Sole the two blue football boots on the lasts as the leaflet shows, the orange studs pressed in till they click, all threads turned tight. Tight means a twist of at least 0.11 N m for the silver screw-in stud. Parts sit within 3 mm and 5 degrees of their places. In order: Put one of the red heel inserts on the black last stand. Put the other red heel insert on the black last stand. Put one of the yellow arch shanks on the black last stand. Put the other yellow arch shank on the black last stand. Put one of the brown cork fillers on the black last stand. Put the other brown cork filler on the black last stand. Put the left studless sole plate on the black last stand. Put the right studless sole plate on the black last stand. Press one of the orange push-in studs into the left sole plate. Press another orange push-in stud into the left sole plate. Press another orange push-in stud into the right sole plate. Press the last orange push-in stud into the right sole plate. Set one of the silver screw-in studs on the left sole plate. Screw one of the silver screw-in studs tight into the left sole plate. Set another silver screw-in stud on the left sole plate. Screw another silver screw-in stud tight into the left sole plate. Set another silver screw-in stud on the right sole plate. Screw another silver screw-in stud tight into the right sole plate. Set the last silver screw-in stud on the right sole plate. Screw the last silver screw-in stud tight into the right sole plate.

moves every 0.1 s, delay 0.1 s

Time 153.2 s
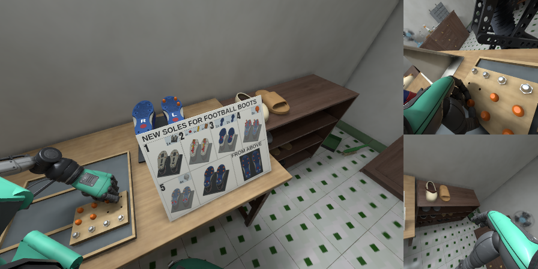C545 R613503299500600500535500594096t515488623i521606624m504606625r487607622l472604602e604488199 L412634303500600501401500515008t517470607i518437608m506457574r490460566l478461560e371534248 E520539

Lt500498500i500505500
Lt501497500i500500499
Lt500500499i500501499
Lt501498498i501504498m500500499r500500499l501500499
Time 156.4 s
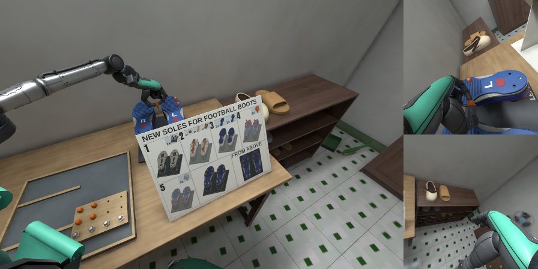C545 R613503299500600500535500594096t515488623i521606624m504606625r487607622l472604602e604488199 L447595390501600499425501434004t518467606i519441608m506455562r490457556l478458551e395539297 E520539

L508514523501494501500
L503513512
L500507504
hold
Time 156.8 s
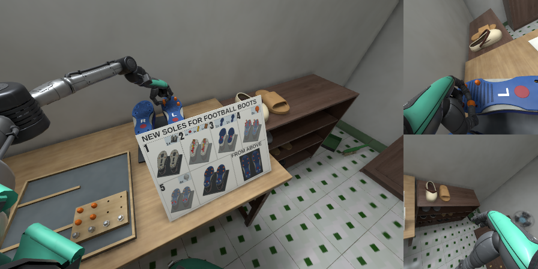C545 R613503299500600500535500594096t515488623i521606624m504606625r487607622l472604602e604488199 L450600399501600499431500428004t518467606i519441608m506455562r490457556l478458551e405542305 E520539

L500500499501499500500
hold
hold
hold
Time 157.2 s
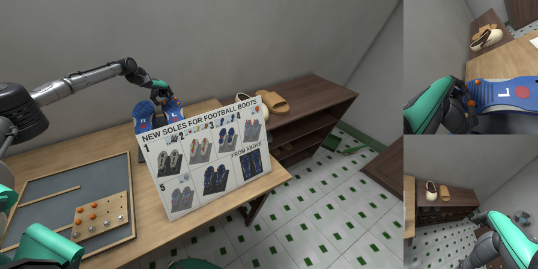C545 R613503299500600500535500594096t515488623i521606624m504606625r487607622l472604602e604488199 L450600399501600500431501427004t518467606i519441608m506455562r490457556l478458551e405542304 E520539

hold
L499503501
L499506501
L500506500
L500505500
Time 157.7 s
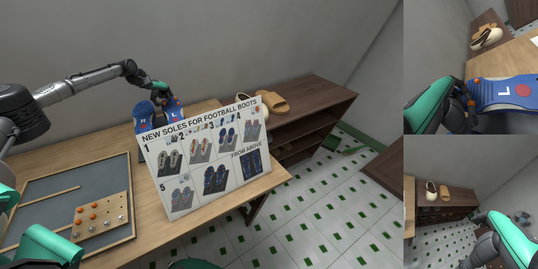C545 R613503299500600500535500594096t515488623i521606624m504606625r487607622l472604602e604488199 L450602400501600500431501427004t518467606i519441608m506455562r490457556l478458551e405543305 E520539

L500503500
hold
hold
L500502500
L500504500
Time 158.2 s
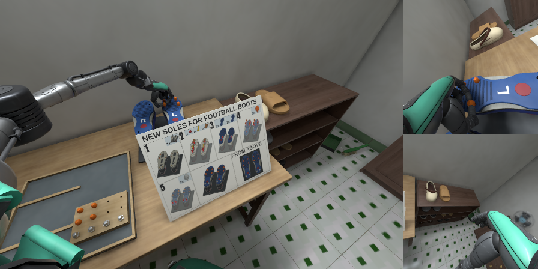C545 R613503299500600500535500594096t515488623i521606624m504606625r487607622l472604602e604488199 L450603400501600500431501427004t518467606i519441608m506455562r490457556l478458551e405543305 E520539

L501504499
L500503499
L500502500t501496498i501508495
L500501500
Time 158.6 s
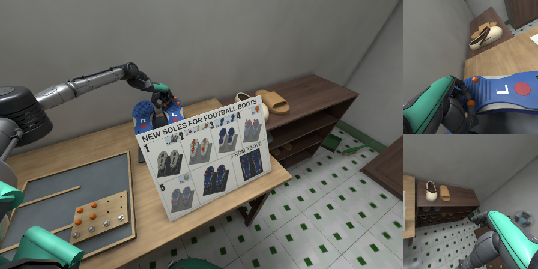C545 R613503299500600500535500594096t515488623i521606624m504606625r487607622l472604602e604488199 L450604399501600500431501427004t518467606i519441608m506455562r490457556l478458551e405544305 E520539

hold
hold
L500501500t500494497i501510494m500500501r500500501l500500501
L499503500t501487494i502515490m500500502r500501501
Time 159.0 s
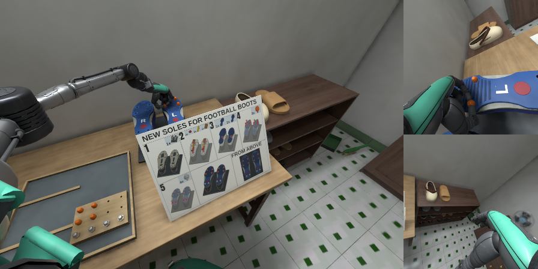C545 R613503299500600500535500594096t515488623i521606624m504606625r487607622l472604602e604488199 L450605399501600500431501427004t518467606i519441608m506455562r490457556l478458551e406544305 E520539

L499505500t502481489i504520485m500500501
L499506500t502483491i504519487
L500509499t502481490i503521485m500500499r500499499
L499511500t502480490i504522485e502500501
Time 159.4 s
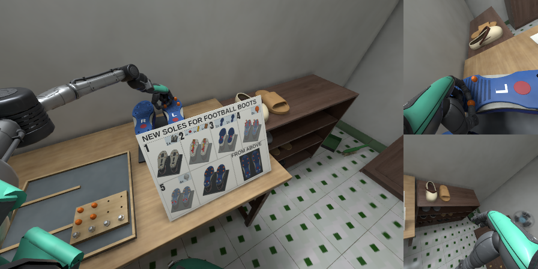C545 R613503299500600500535500594096t515488623i521606624m504606625r487607622l472604602e604488199 L450605400501600501431501427004t518467606i519441608m506455564r490458557l478458551e406545305 E520539

L499513500
L499513500t503480490l501500499
Lt503479488i505521486
Lt502481489i504520487
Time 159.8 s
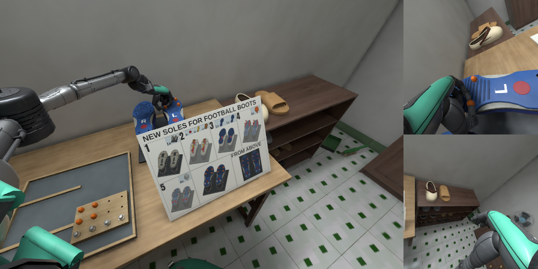C545 R613503299500600500535500594096t515488623i521606624m504606625r487607622l472604602e604489200 L450606401502600501431502427004t518467606i518441608m506455563r490457556l478458551e406544306 E520539

L499509500t502483491i504518489
L499505500t502484492i504517490
L499502500t501485493i503516491
L499499500t501486493
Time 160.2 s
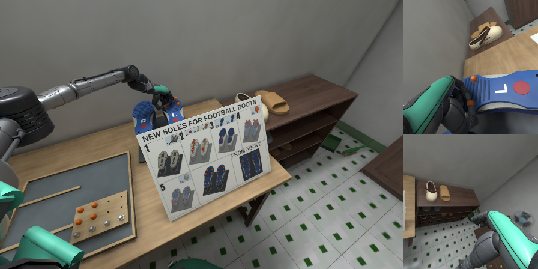C545 R613503299500600500535500594096t515488623i521606624m504606625r487607622l472604602e604489199 L450606400501600501431501427004t518467606i518441608m506455563r490457556l478458551e406544305 E520539

L499497500i503515492
L499496500t501487494i502514492
Lt501490495i502512494
Li500511493
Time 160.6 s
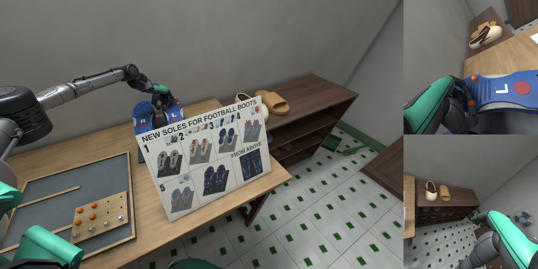C545 R613503299500600500535500594096t515488623i521606624m504606625r487607622l472604602e604488198 L450605399501600500431501427003t518467607i524442609m506455563r490457556l478458551e406544305 E520539

Lt501491495
Lt502493495i498509494
Lt502495497i500507496
Lt500498499i501502499
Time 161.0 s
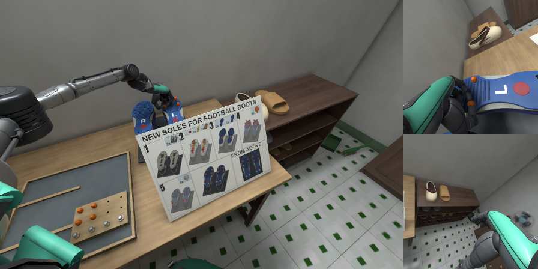C545 R613503299500600500535500594096t515488623i521606624m504606625r487607622l472604602e604488199 L450605399501600500431501428004t517467607i519441609m506455563r490457556l478458551e405544305 E520539

Lt499500500i501500500
Lt499502500i501499500
Lt499503501i501498500
Lt500503500i501497500
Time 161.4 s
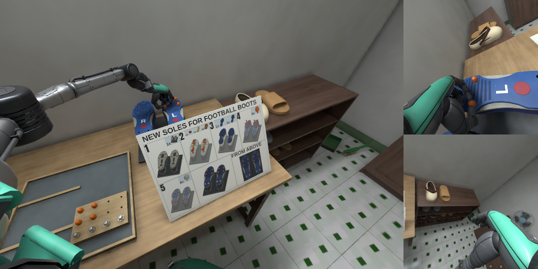C545 R613503299500600500535500594096t515488623i521606624m504606625r487607622l472604602e604489199 L450605400501600500431501427006t517468607i520440610m506455563r490457556l478458551e406544305 E520539

Lt500505500i500493499m500501502r500501501l500501501
Lt500505499i498492499m500501505r500501502
Lt500503500i497495499m500502507r500502506l500501504
Lt500501500m500501507r500501504l501503505
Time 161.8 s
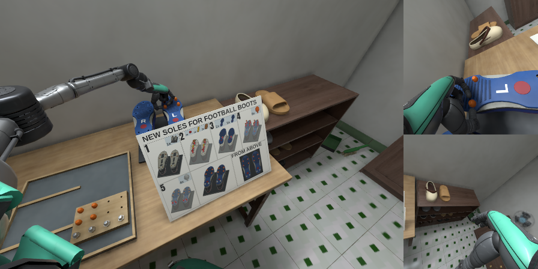C545 R613503299500600500535500594096t515488623i521606624m504606625r487607622l472604602e604489199 L450605399501600500431501427014t517474607i520433609m506456566r490458557l478459552e406544305 E520539

L501498500i498500499m500500506r500501507l501501506
L501491499r500501505
L501484495500501500500r500501504l500499503
L496484484500504500500m500500501l500500502
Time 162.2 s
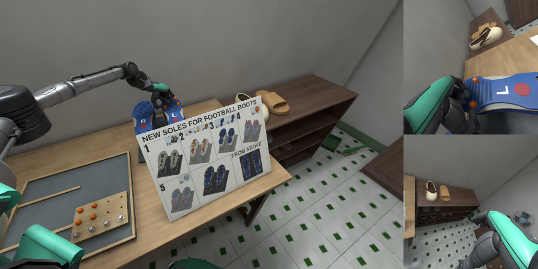C545 R613503299500600500535500594096t515488623i521606624m504606625r487607622l472604602e604489199 L450602399501600500431501427015t517474607i517432608m506456573r490460565l479461558e405543305 E520539

L490489473500507500500r500500501
L484494462500510500500
L480498453499512500500
L479500449499513500500
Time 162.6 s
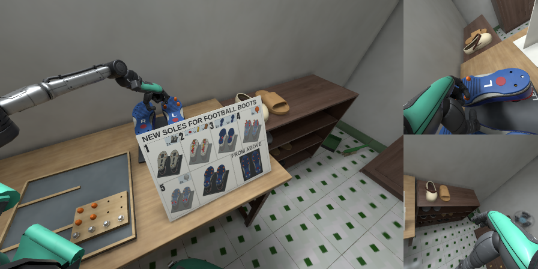C545 R613503299500600500535500594096t515488623i521606624m504606625r487607622l472604602e604489199 L445598386500600501423501436015t517474607i517432608m506457574r490460566l478461559e395541297 E520539

L479500449499513499500
L479500449499513499500
L479500449499513500500
L479501449499513500500
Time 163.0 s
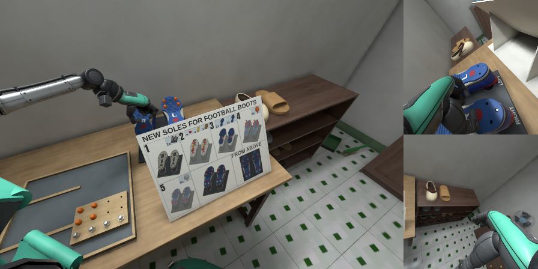C545 R613503299500600500535500594096t515488623i521606624m504606625r487607622l472604602e604489199 L436599365500600501413501451015t517474607i517432608m506457574r490460566l478461559e382539281 E520539

L479501449499513500500e482492461
L479502449498513499500e485495462
L479505450498514499500
L479509451499513500500
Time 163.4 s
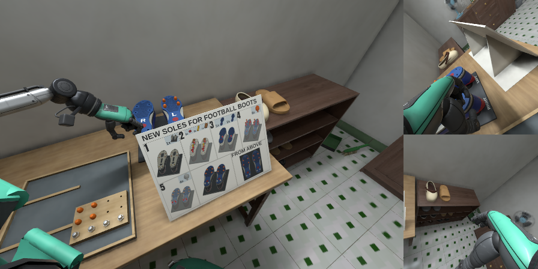C545 R613503299500600500535500594096t515488623i521606624m504606625r487607622l472604602e604489199 L427599343500600501405501469015t517474607i517432608m506457574r490460566l478461559e374535264 E520539

L479515450499512500500
L480518451499512500500
L481520453499512500500
L481522454499512500500e499498469
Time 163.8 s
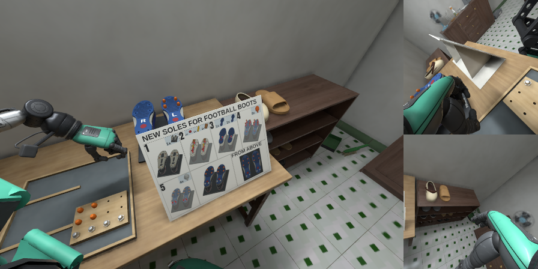C545 R613503299500600500535500594096t515488623i521606624m504606625r487607622l472604602e604488199 L419606323500600501401500486015t517474607i517432608m506457574r490460566l478461559e371532248 E520539

L481522454499512500500
L481522454499512500500
L481522455499511500500
L483522460499511500500
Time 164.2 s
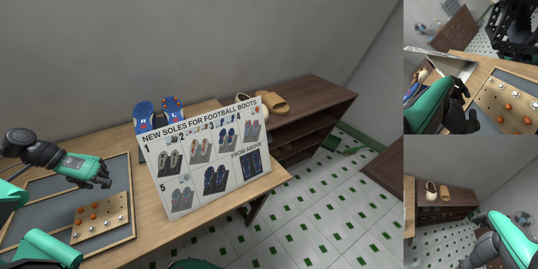C545 R613503299500600500535500594096t515488623i521606624m504606625r487607622l472604602e604489199 L411616303500600501400500504015t517474607i517432608m506457574r490460566l478461559e372531236 E520539

L486524466500509500500
L491523478500505500500
L495520490
L499512498499501500500
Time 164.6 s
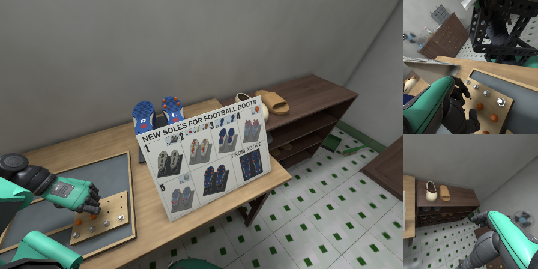C545 R613503299500600500535500594096t515488623i521606624m504606625r487607622l472604602e604489199 L405626291500600501401500514015t517474607i517432608m506457574r490460566l478461559e372529230 E520539

L500504500
hold
hold
L500508500
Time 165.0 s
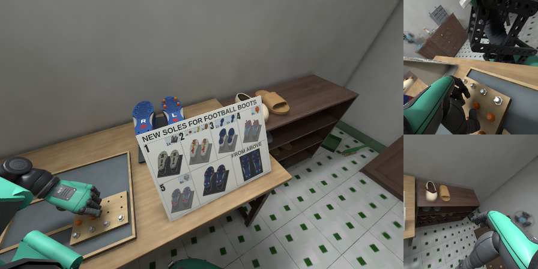C545 R613503299500600500535500594096t515488623i521606624m504606625r487607622l472604602e604489199 L405628291500600500401500515015t517474607i517432608m506457574r490460566l478461559e372530232 E520539

L500517500
L500517500
L500511501
L500505500
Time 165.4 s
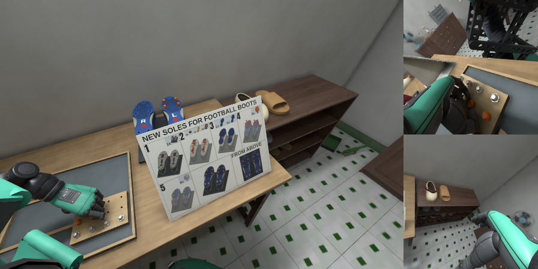C545 R613503299500600500535500594096t515488623i521606624m504606625r487607622l472604602e604489199 L405634291500600500401500515015t517474607i517432608m506457574r490460566l478461559e372532235 E520539

hold
hold
Lt501497499i500503500
Lt501495499i501505500
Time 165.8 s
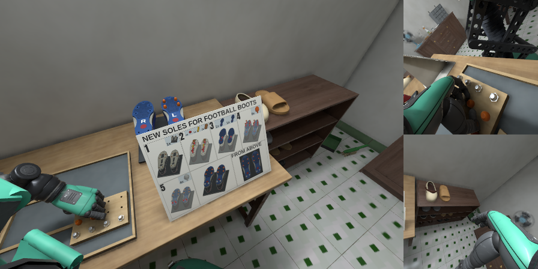C545 R613503299500600500535500594096t515488623i521606624m504606625r487607622l472604602e604489199 L405634291500600500401500515015t517474607i517432608m506457574r490460566l478461559e371532236 E520539

hold
Lt500497500i500505500
Li500505500
Lt500499500i500505500
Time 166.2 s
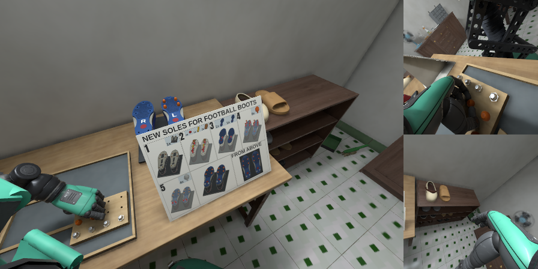C545 R613503299500600500535500594096t515488623i521606624m504606625r487607622l472604602e604489199 L405634291500600500401500515007t518469606i518438608m506457574r490460566l478461559e371532236 E520539

Lt500498500i501505500
Lt500501500i500501500
Lt500499499i500502498m500500499r500500499l501500499
Lt501496498i501504497m500500497r500500497l501500497
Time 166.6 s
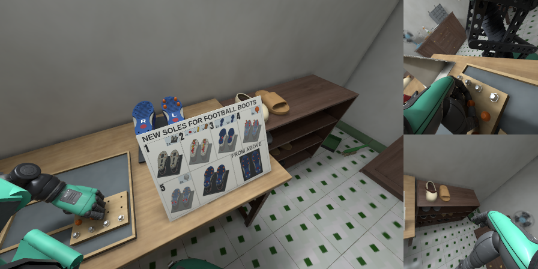C545 R613503299500600500535500594096t515488623i521606624m504606625r487607622l472604602e604489199 L405634291500600500401500515005t517469606i518440608m506457574r490460566l478461559e371532236 E520539

L500499500t501494498i501506497
L500495500m500500497r500500497
L500491500t500495498i501507497m500500497r500500497l501500498
L500489500t500494498m500500497l501500498
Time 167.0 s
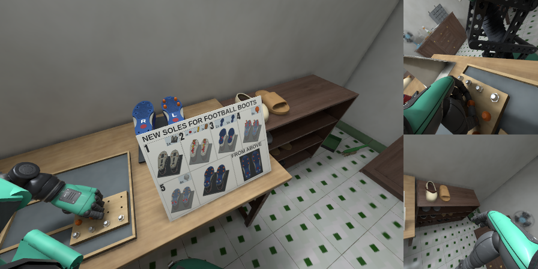C545 R613503299500600500535500594096t515488623i521606624m504606625r487607622l472604602e604489199 L405633291500600501401500515004t518467606i518441608m507457570r490460563l479461556e371532235 E520539

L500487500m500500497r500500497l500500498
L500482501m500500497r500500497l500500498
L501477503500499500500
L502478508500497500500m500500497r500499497l500499498e502499492
